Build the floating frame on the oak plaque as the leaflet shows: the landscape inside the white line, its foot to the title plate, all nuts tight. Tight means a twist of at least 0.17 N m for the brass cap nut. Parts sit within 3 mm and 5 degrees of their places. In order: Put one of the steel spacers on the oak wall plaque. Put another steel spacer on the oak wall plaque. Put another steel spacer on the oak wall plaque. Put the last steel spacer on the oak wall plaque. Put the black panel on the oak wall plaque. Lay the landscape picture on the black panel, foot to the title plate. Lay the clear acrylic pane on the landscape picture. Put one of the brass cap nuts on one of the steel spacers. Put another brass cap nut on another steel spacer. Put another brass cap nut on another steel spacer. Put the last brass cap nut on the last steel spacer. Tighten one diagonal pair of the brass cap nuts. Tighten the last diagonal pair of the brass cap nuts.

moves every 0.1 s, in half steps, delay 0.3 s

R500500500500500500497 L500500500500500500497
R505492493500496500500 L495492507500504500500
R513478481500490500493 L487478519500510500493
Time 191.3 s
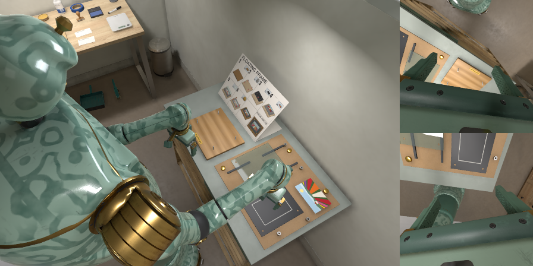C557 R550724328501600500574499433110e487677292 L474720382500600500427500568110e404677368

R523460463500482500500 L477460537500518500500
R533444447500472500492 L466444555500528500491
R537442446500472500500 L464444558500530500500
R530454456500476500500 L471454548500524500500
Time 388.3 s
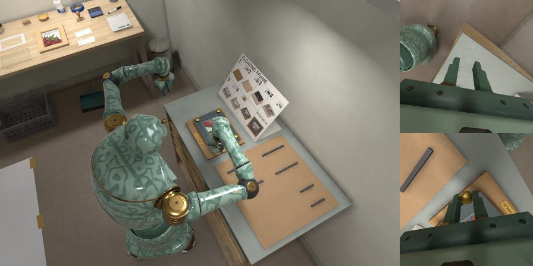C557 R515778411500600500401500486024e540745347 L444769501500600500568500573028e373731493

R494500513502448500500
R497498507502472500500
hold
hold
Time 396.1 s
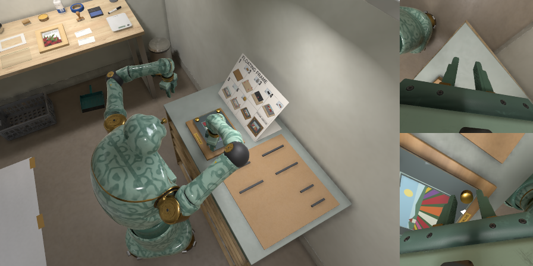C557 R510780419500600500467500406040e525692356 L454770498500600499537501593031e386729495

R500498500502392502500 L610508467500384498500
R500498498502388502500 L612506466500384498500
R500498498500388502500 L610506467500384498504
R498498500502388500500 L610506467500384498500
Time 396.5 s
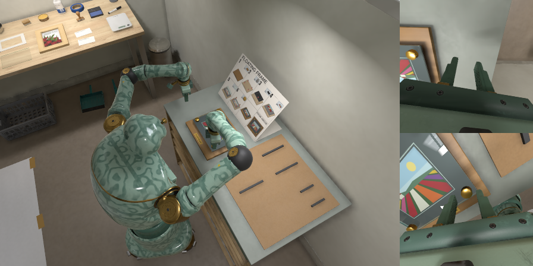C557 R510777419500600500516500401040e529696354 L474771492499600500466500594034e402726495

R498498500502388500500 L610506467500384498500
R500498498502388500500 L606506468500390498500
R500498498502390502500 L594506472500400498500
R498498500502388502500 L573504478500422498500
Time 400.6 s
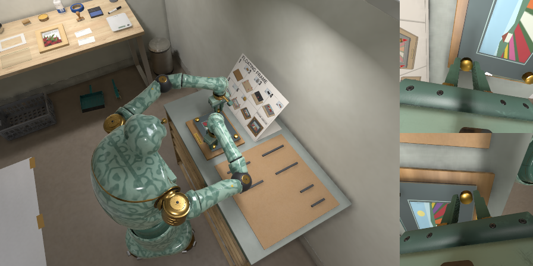C557 R510782419500600500427500432024e536750355 L519784478500600500411500455024e446722476

R498498500500550500500 L498498500502550500500
R498498500498594498500 L498498500502594500500
R500498500498618498500 L500498500500616500500
R500498500498622498500 L500498500500622500500
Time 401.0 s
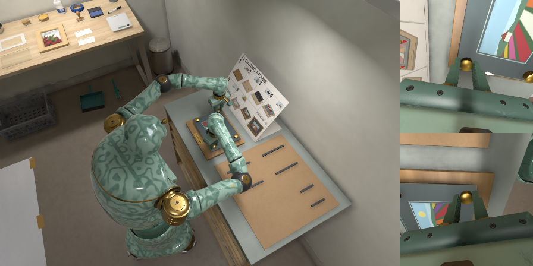C557 R510782419499600500418500443024e536749354 L519784478500600500405500469023e446722476

R500500500498622498500e507460495 L500498500502622500500
R500500500498622498500 L498498500502622500500
R500500500498622498500 L498498500500622500500
R500500500498622498500 L498498500500624500500
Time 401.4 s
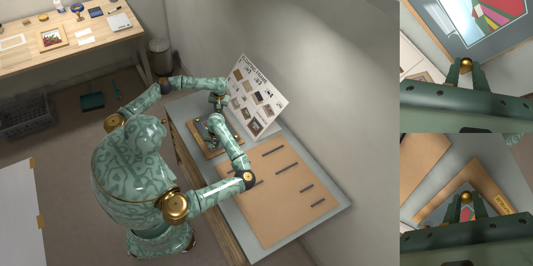C557 R510782419499600500404499527024e538739353 L519784478500600500415500553023e446728477

R500500500496624499500 L498498500502624500500
R500500500496622499500 L498498500502622500500
R500500498495622497500 L498498500502622500500
R502498498495624497500 L498498500502624500500
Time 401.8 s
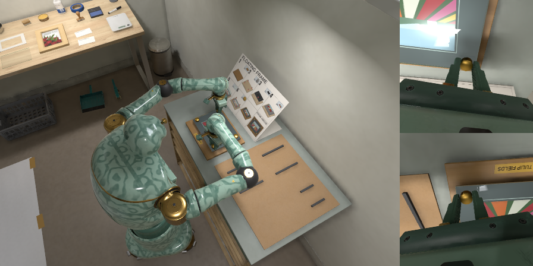C557 R510783419499600501461499592024e539730352 L519784478500600500489500599023e446733477

R500498498496622499500e494458501 L498498500502622500500
R500498498496622499500 L498498500502622500500
R500498498496622499500 L498498500504622499500
R500498498496622499500 L498498500504622499500
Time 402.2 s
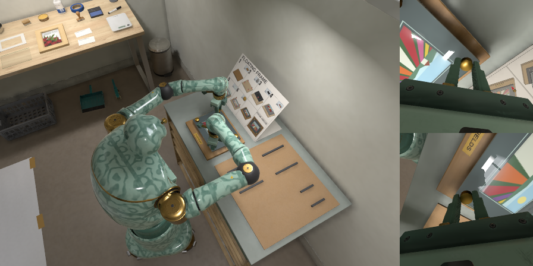C557 R510783419499600501538500593024e539722352 L519784478500600499562500578023e446736477

R500498498496622499500 L498498500502622500500
R500498498496624499500 L498500500502624500500e500512498
R500498498496622499500 L498500500502622498500
R500498498496622499500 L498500500500622500500
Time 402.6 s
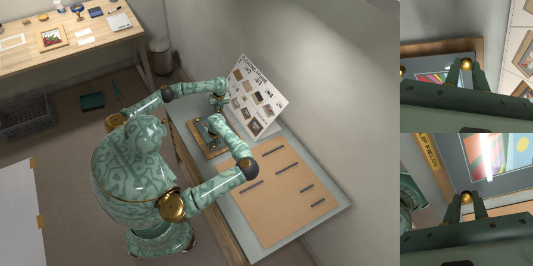C557 R510783419500600501598500517024e536711353 L519784478500600500599500489023e447742475

R500498498498622498500 L498500500500622500500
R500498498498624498500 L498500500502624500500
R500498498498624498500e476464511 L498500500502624500500
R500498498496622499500e483474505 L498500500502622500500
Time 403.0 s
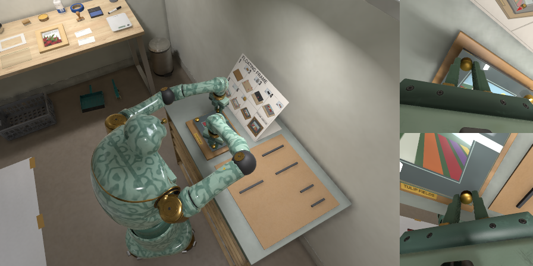C557 R510783419499600500575501434024e531702355 L519784478500600500554500416023e448744474

R500498498496620499500e487484507 L498500500502622500500
R500498498495614497500 L496500501502614500500
R500498498497572496500 L496500501502572500500
R500498498498526498500 L496500501502528500500
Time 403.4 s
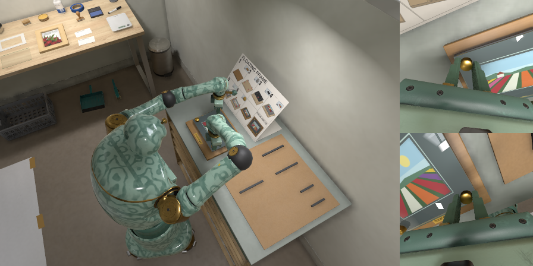C557 R510783419499600501495501400024e528696356 L519784478500600500467500405023e449748472

hold
hold
R498498500500500500500 L498498500500500500500
hold
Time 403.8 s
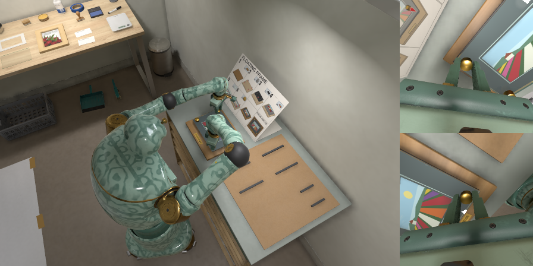C557 R510783419499600500463500407024e525693357 L519784478501600500438500421023e449750471

hold
hold
R498498500500500500500 L498498500500500500500
hold
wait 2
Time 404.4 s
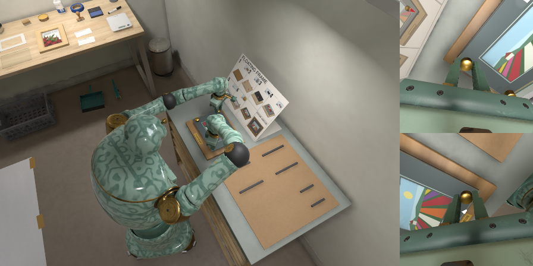C557 R510783419499600500463500407024e525693357 L519784478501600500438500422023e449750471

R498498500500492500514 L498498500500490500515
R500498498500448500510 L498498500500446502510
R500500498500404500500 L498500500500402502500
R500500498502382502500 L500500498500380500500
R500500500502378502500 L500498498500378500500
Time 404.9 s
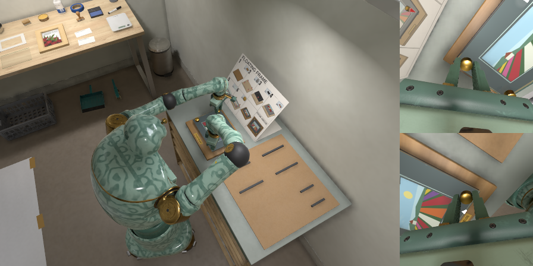C557 R510783419499600500469500405036e526695356 L519784478501600500443500418038e449749472

R500500498502376500500 L498498500498376500500
R498500498502378500500 L498498500498376500500
R498498500502378502500 L500498498500378500500
R500498500502378502500 L500498498500378500500
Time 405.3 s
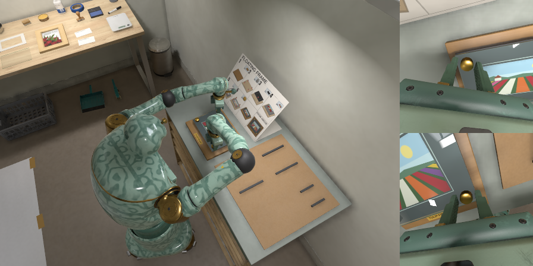C557 R510783419499600500541500409034e532702354 L519784478500600500513500401033e448746473

R500500498502378500500 L500498498498378500500
R498500498502378500500 L498498500498378500500
R498500500502378500500 L498498500500378500500
R498500500502376502500 L500498500500376500500
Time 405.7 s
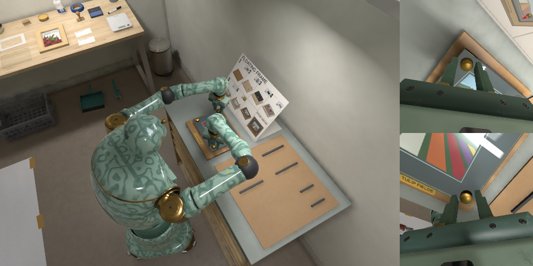C557 R510783419499600500599501486034e537715352 L519784478500600500591500459033e447741475

R498500498502376502500 L500498498498376500500
R500500498502378500500 L500498498498378500500
R500500500502378500500 L500498498500378500500
R498498500502378502500 L498498498500378500500
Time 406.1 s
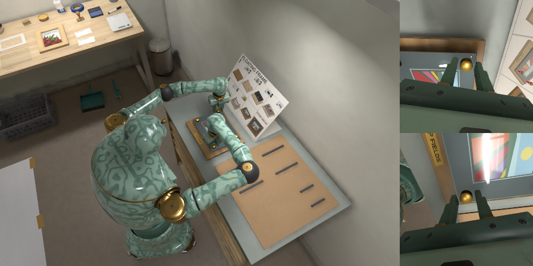C557 R510783419499600500572501569034e539724352 L519784478500600500589500546033e447737477

R498498498502378502500 L498498500498378500500
R498500498502378500500 L500498500498378498500
R500500500502376500500 L500498498498376498500
R498500500502378502500 L500498498498378500500
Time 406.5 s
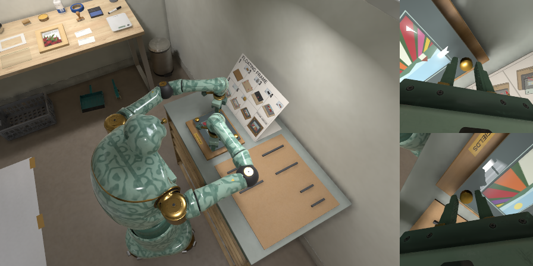C557 R510783419499600500491500600034e539733352 L518784478500600500520500598033e446733477

R498500500502378502500 L500496500498378500500
R500500498504378501500e491548504 L500498498498378500500
R500498498504378501500 L498498498500378500500
R498498498502378500500 L500498498500378500500
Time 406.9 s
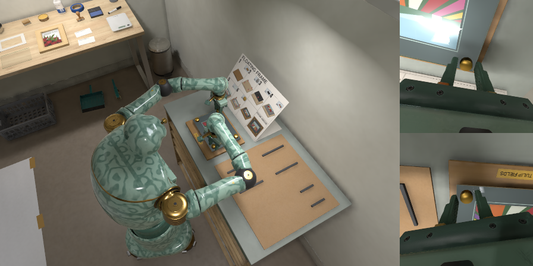C557 R510783419499600499417500555034e538741353 L519784478500600500435500576033e446729477

R498500500502378500500 L500498498498378500500e501474496
R498500500502394502466e496510503 L500498500498394498466
R500500500500478500500 L498498500500476500500
R500498498498568498500 L498496498500566500500
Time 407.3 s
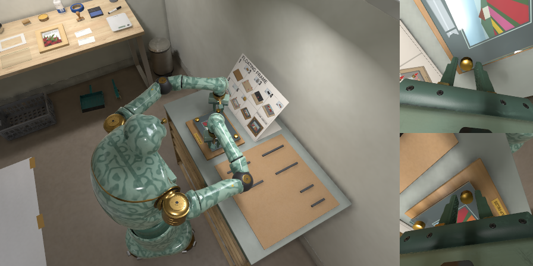C557 R510782419500600500405500469034e536750355 L519784478500600500400500497033e446724477

R500498498498614498500 L498498498500614500500
R500498498498624498500 L498498498502624500500
R500498498498626498500 L498498498502626500500
R500498498498626498500 L498498498500626500500
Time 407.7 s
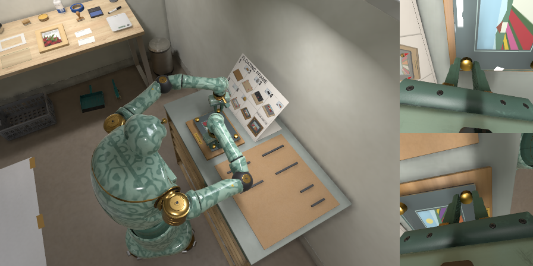C557 R510783419500600500404499471024e537744353 L519784478500600500400500498024e446725477

R500498498496624499500e504456499 L498498498500624500500
R500498498496624499500 L498498500502624500500
R500498498496624499500 L498498500502624500500
R500498498497624496500 L498498500502624500500
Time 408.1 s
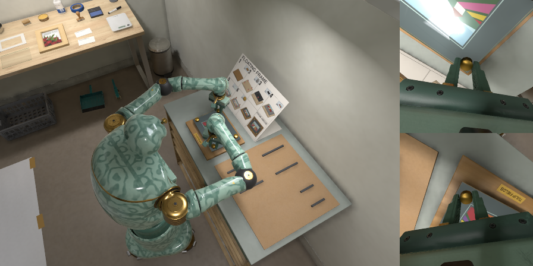C557 R510783419499600501418499557024e539735352 L519784478500600500437500577024e446730477

R500498498495622497500 L496498501502624500500e502514500
R500498498496622499500 L496498501502624500500
R500498498496624499500 L496498501502624500500
R500498498496624499500 L496498501504622499500
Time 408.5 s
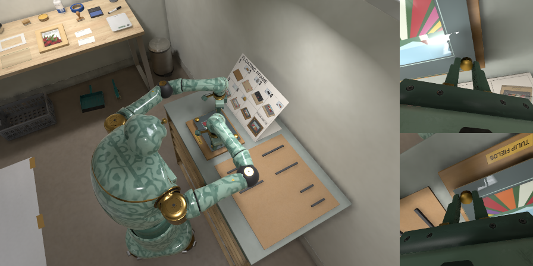C557 R510783419499600501483499598024e539728352 L519784478500600500510500599024e446734477

R500498498496622499500 L498498502504622499500
R500498498496622499500 L498498502504622499500
R500498498496624499500 L498498502502622500500
R500498498496622499500 L498498502502622500500
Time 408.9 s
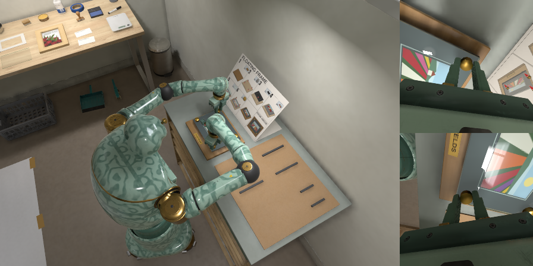C557 R510783419500600501574500567024e537716352 L519784478500600499590500544024e447739476

R500498498498622498500 L498498502502624500500
R500498498498624498500 L498498502502624498500
R500498500498624498500 L498498502502622498500
R500498500496622499500 L498498502502622498500
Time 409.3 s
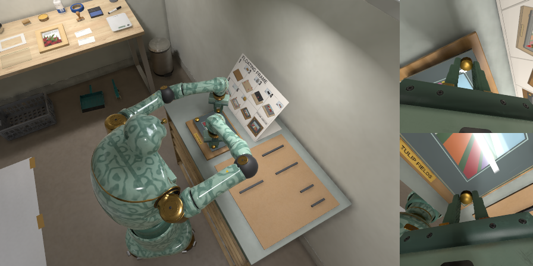C557 R510783419500600500599500484024e534706354 L519784478500600499590500457024e448743475

R502498498496622499500e475462509 L498498502502622500500
R502498498498624498500e483474505 L498498502502624500500
R502498498497624496500e489484504 L498498500502624500500
R502498498495614497500 L498498500502614500500
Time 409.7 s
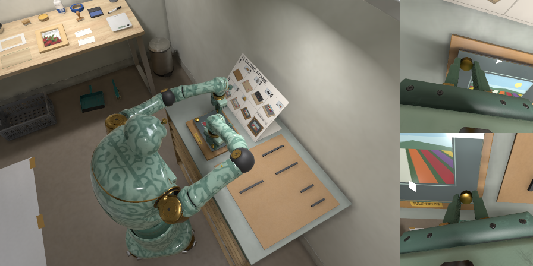C557 R510783419499600500549501413024e528697356 L519784478500600500523500403024e449747473

R502498498496572499500 L498498500502572500500
R500498498498528498500 L498498500502528500500
hold
hold
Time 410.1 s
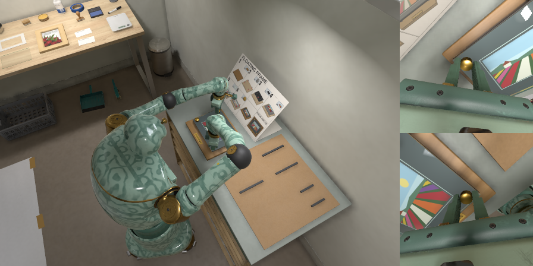C557 R510783419499600500468500405024e525694357 L519784478500600500443500418024e450750471

R500498498500448500515 L498498500500450500514
R500498498502398500510 L498498500500400500510
R500498498502376500500 L500500500500378500500
R500498500502376500500 L502498498500376500500
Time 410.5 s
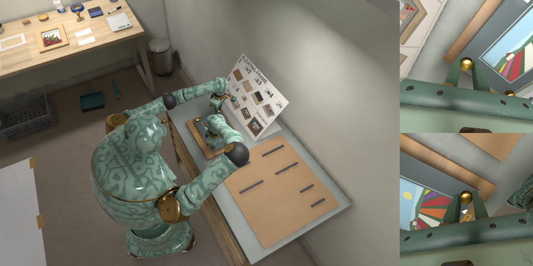C557 R510783419499600500466500406029e526695357 L519784478500600500441500419026e449749471

R498500500500378502500 L500498498500378500500
R498500498500378502500 L498498500500378500500
R498500498502378500500 L498498498498378500500
R498500500502376500500 L500498498498376498500
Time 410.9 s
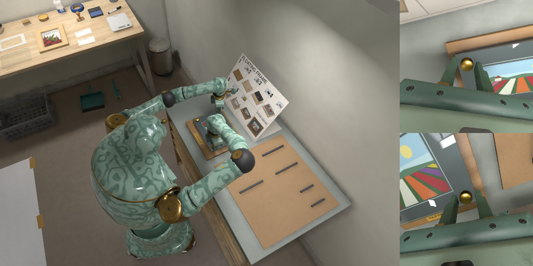C557 R510783419500600500541500409034e532702354 L519785478500600500514500401034e448747473

R500500500502378502500 L500498498498378500500
R500498500502378502500 L500498500498378500500
R500498498502378502500 L500498500500378500500
R498500498502376500500 L500498498500376500500
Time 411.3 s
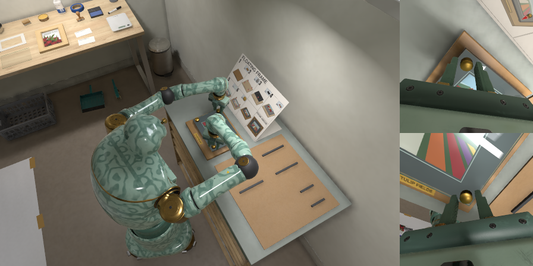C557 R510783419500600500599500487034e537715353 L518785478500600500591500459034e447742475

R498500498502378500500 L498498498498376500500
R498500500502378502500 L498498500498378500500
R498500500502378502500 L500498500498378500500
R500500500502378502500 L500496498498378500500
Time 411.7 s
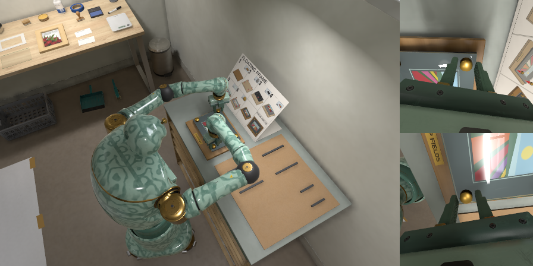C557 R510783419500600500572500569034e539724352 L519785478500600500589500546034e446738477

R500498498502376500500 L500498498498378500500
R498498498504378499500 L500498498500378500500
R498500500504378501500 L500498498500378500500
R500500500502378502500 L498498498498378500500
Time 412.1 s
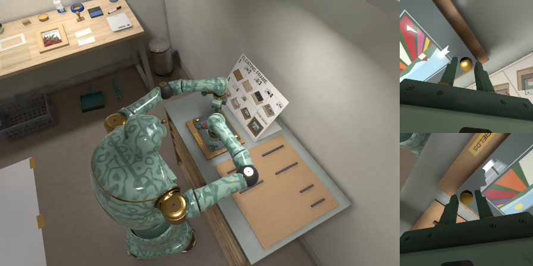C557 R510783419499600499491500600034e539733352 L519784478500600500519500598034e446734477

R498500498502376500500 L498498500498376498500
R498500498502378500500e491546506 L500498500498378498500e500472500
R498500498502378502500 L500498498498378500500
R500500500502378502500 L500498498498378500500
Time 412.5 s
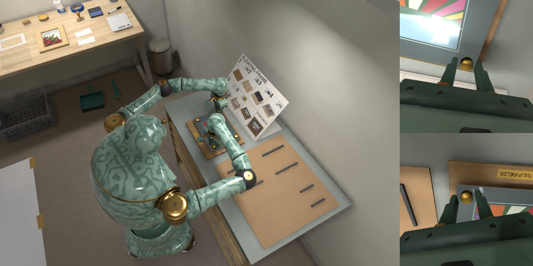C557 R510783419499600500417500555034e538742353 L519785478500600500435500576034e446729477

R500498500502378500500e491528506 L500498498498378500500
R498498500502394500466e496508503 L498498500500394500466
R498500498500478500500 L498498500500476500500
R500500498498568500500 L500498498500568500500
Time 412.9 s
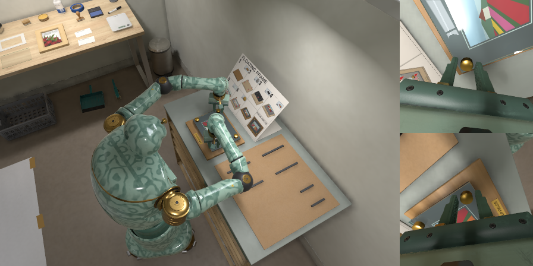C557 R510783419499600500405499469034e536750354 L519784478500600500400500497034e446724477

R500500498498614498500 L500498500500614500500
R500500498498626498500 L500498500502624498500
R500500498498626498500 L500498500502624498500
R500500498496626499500 L500498500502622500500
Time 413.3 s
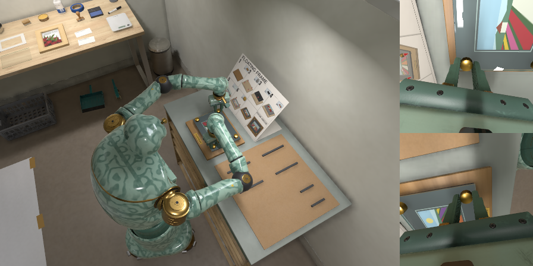C557 R510783419499600500405500470024e537744353 L519785478500600500400500499024e446725477

R500500498496626499500 L498498500500622500500
R500500498498624498500 L498498500502624500500
R500500498498622498500e500462500 L498498500502624500500
R500500498496622499500 L498498500502622500500
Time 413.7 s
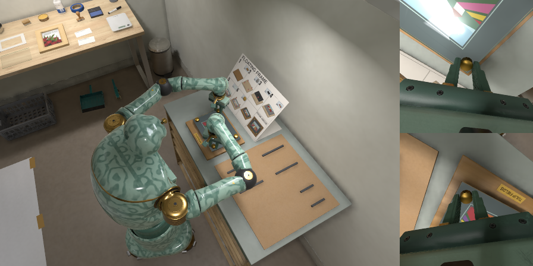C557 R510783419499600500418499557024e539734352 L519785478500600500437500578024e446731477

R500500498496624499500 L498498500502622500500
R500500498496624499500 L498498500502622500500e502512498
R500500498496622499500 L498498500502624500500
R500500498496622499500 L498498500504624499500
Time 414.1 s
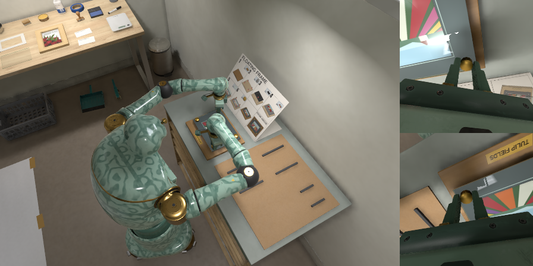C557 R510783419499600501493499600024e539726352 L519785478500600499521500598024e446736477

R500500498496622499500 L498498500504622499500
R500500498496624499500 L498498500502622500500
R500500498496624499500 L498498500502622500500
R500500498496622501500 L498498500502622498500
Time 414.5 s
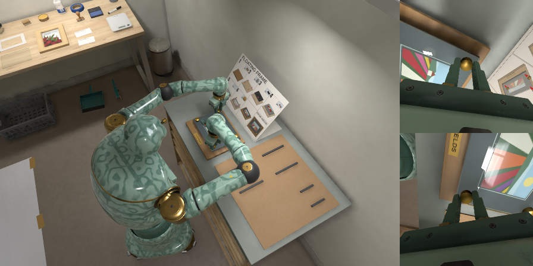C557 R510783419500600501566500575024e538718352 L519785478500600499585500553024e447738476

R500500498498622498500 L498498500502622498500
R500500498498622498500 L498498500502622500500
R500500498498622498500 L498500500502624500500
R500500498496622499500 L498500500502624500500
